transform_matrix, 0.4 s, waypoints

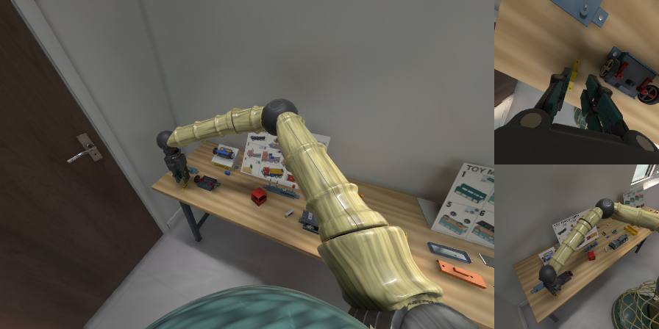R 816 130 70, 3 -3 -100, -44 -90 1, 28. Base. Head -16 40. Camera 133 -25 676, 74 -21 -64, -27 -96 0
matrix: 0.898 -0.439 0.026 0.816 -0.438 -0.898 -0.029 0.130 0.036 0.014 -0.999 0.070; gripper: 0.028
base: 0.000 0.000 0.000
head: -0.278 0.698

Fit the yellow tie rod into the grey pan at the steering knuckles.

matrix: 0.906 -0.424 0.000 0.821 -0.424 -0.906 -0.001 0.137 0.001 0.001 -1.000 0.061
head: -0.277 0.697
